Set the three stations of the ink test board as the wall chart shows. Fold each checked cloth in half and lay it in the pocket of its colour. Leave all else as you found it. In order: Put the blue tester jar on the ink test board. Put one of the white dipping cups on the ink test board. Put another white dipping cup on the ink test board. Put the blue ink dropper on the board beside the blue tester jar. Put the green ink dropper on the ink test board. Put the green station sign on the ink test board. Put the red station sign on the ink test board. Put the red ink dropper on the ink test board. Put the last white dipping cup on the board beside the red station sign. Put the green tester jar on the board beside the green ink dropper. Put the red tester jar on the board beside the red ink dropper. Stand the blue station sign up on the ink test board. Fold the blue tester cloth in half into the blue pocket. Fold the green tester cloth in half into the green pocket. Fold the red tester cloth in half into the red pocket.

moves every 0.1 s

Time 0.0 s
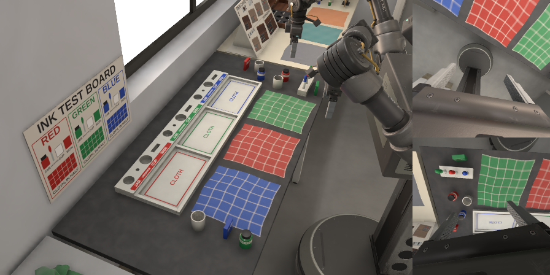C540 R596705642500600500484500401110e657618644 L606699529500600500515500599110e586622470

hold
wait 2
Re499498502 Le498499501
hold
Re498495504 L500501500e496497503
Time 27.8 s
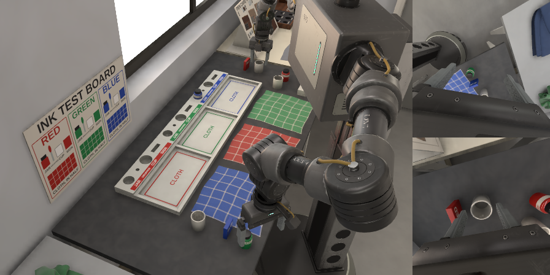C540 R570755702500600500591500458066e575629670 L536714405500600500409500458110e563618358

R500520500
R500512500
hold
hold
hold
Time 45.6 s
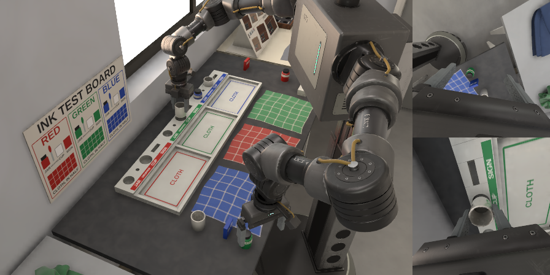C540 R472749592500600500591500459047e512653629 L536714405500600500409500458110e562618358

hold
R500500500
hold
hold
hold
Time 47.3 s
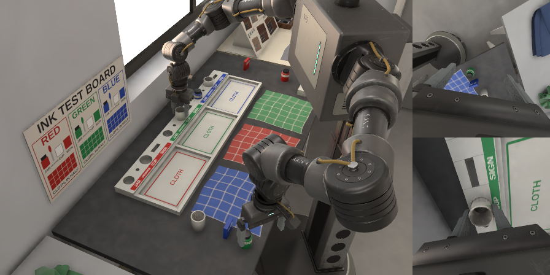C540 R472755592500600500591500459047e512656627 L536714405500600500409500458110e562618358

R500505500
R499506500
R500506500
R501506500
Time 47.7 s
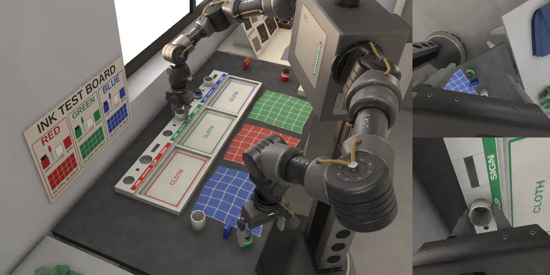C540 R472757592500600500591500459047e512657626 L536714405500600500409500458110e562618358

R501506500
R500505500
R500500500
hold
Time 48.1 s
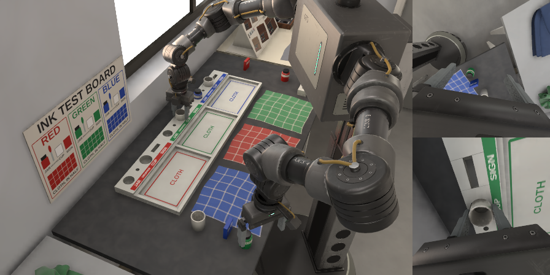C540 R472758592500600500591500459047e512658626 L536714405500600500409500458110e562618358

hold
hold
hold
hold
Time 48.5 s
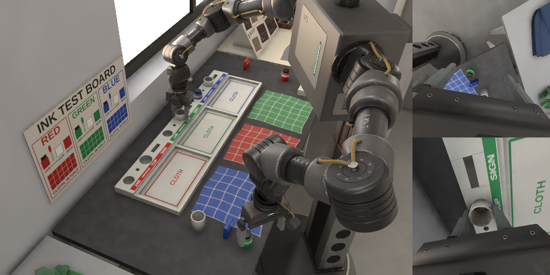C540 R472758592500600500591500459047e512658626 L536714405500600500409500458110e562618358

R500500500500500500516
hold
hold
hold
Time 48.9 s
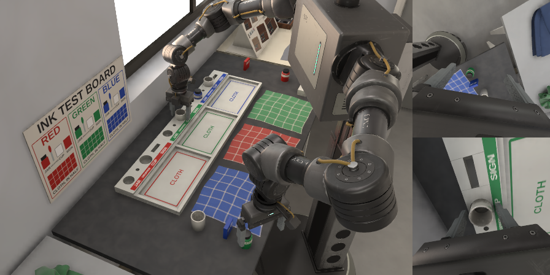C540 R472758592500600500591500459063e512658626 L536714405500600500409500458110e562618358

R500496500
R500485500
R500474501
R500469500
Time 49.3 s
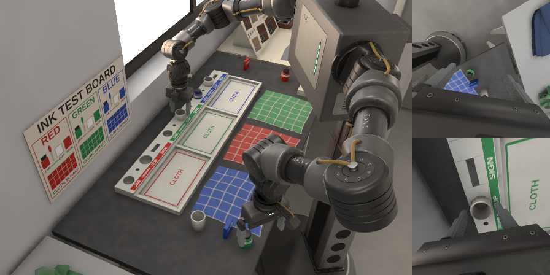C540 R472752592499600500591501459063e512655628 L536714405500600500409500458110e562618358

R500472500
R501483500
hold
hold
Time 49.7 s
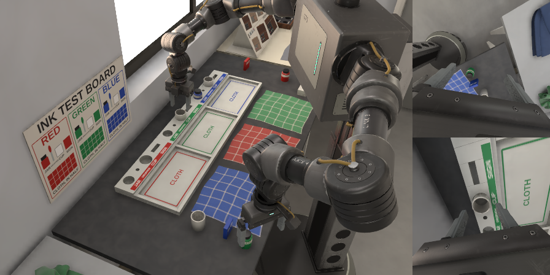C540 R472746592499600500591501459063e512652630 L536714405500600500409500458110e562618358

hold
R502493501
R505485503
R513479508e507485516
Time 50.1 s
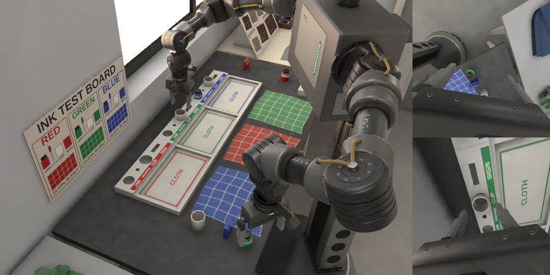C540 R474742593500600500591500459063e513650631 L536714405500600500409500458110e562618358

R523480513e511479523
R534484519e519482529
R541490523500500499496e527488533
R544495525e531493532
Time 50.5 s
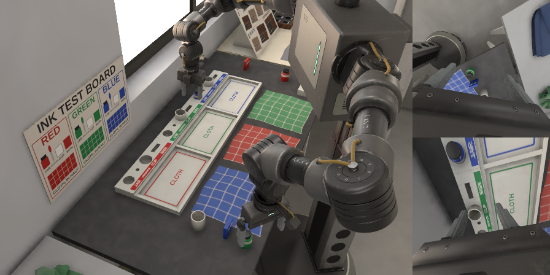C540 R487736600500600500591501459063e520644642 L536714405500600500409500458110e562618358

R544499525e533493531
R544500525
R543500525500500500495
R543500524
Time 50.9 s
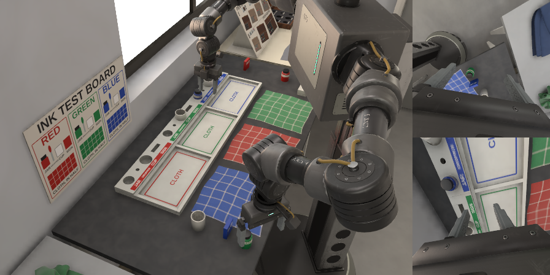C540 R504736610499600500591501459054e533641653 L536714405500600500409500458110e562617358

R544500525
R544500525
R544500525500500499496
R544500525
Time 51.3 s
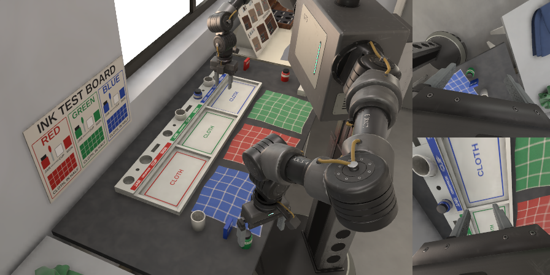C540 R521736619500600500591500459050e549637662 L536714405500600500409500458110e562617358

R544499525500500500497
R544499525
R544500525
R544500523
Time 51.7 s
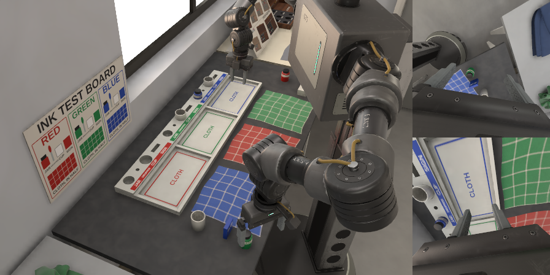C540 R539736629500600501591500459047e565629668 L536714405500600500409500458110e562617358

R545500522499501500496
R546500521
R546500520500500500497e535476504
R547500517
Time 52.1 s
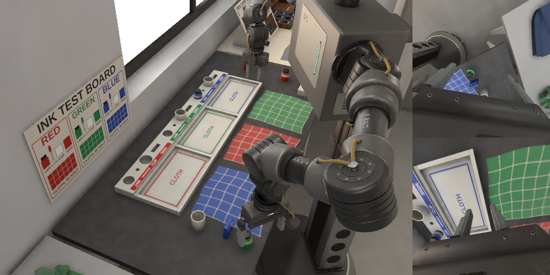C540 R557736637500600500591500458040e579620670 L536714405500600500409500458110e562617358

R548500515
R550500513
R549500511
R549500510e520486497
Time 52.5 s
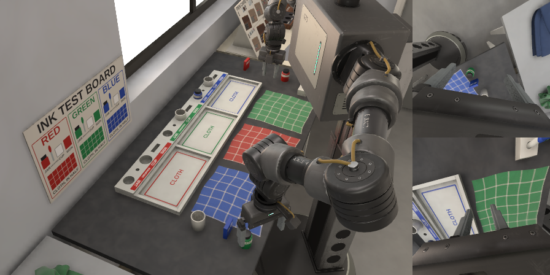C540 R576737642500600500591500458040e589612670 L536714405500600500409500458110e562617358

R549501510
R549501510e507492498
R550501509e491497500
R550500510e480503502
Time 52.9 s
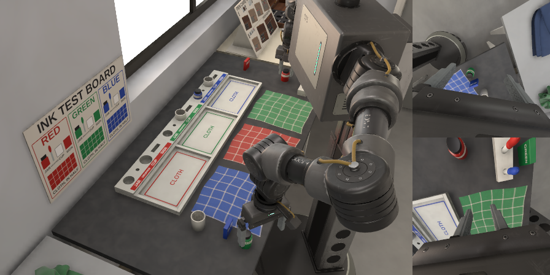C540 R596737645500600500591500458040e591608669 L536714405500600500409500458110e562618358

R548500510e475513503
R544501510e477521503
R539501507e482528502
R531501505e488526501
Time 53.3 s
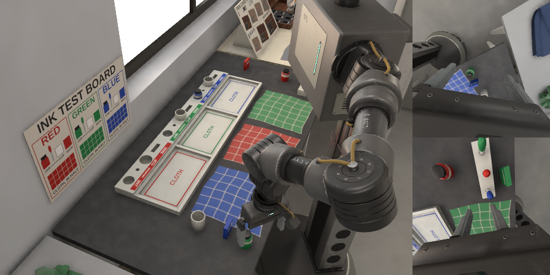C540 R611737648500600500591500458040e583615670 L536714405500600500409500458110e562617358

R524500504e492523501
R514500503e494515499
R508500501
R504501501
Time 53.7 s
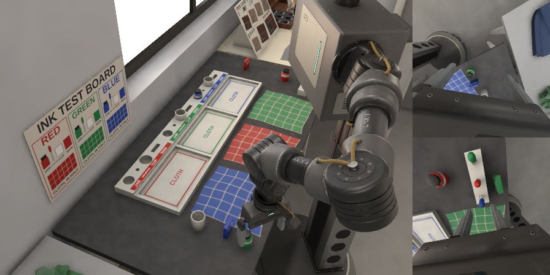C540 R618737649500600500591500458040e581622670 L536714405500600500409500458110e562617358

R502501501
hold
hold
hold
R501505500
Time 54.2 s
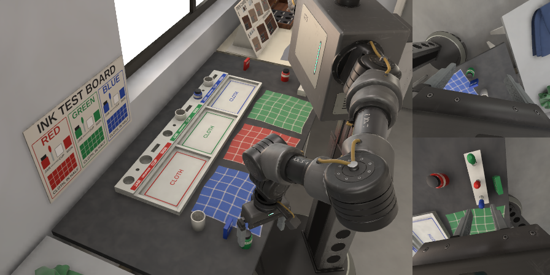C540 R618737650500600500591500458040e581623670 L536714405500600500409500458110e562617358

R501512500
R502518500
R501521500
R501522500e503520498
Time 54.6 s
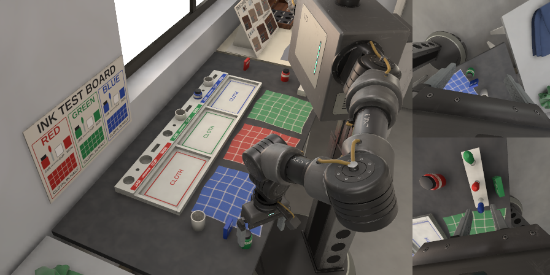C540 R619743650500600500591500458040e579630670 L536714405500600500409500458110e562617358

R500522500
R502519500
R499516499
R500509500
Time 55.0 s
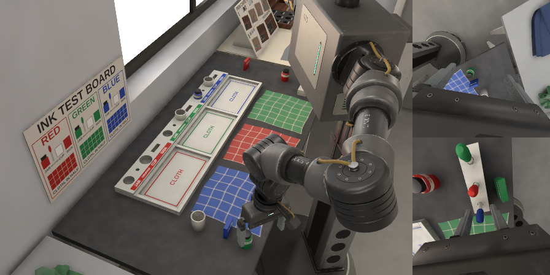C540 R619751650500600500591500458040e581637669 L536714405500600500409500458110e563618358

R499504500
hold
hold
R500500500500500500497
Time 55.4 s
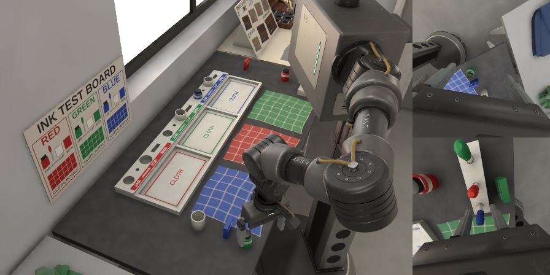C540 R619752650500600500591500458040e581638669 L536714405500600500409500458110e562618358

hold
R500500500500500500497
hold
R500499500500500500497
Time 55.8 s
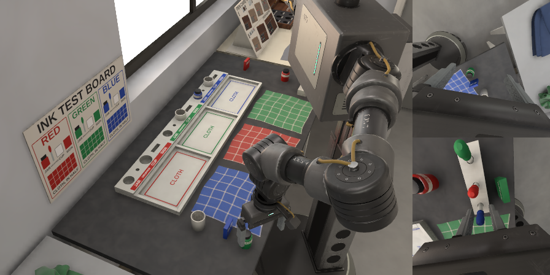C540 R619752650500600500591500458034e581638669 L536714405500600500409500458110e562618358

hold
R500500500500500500497
hold
R500500500500500500497
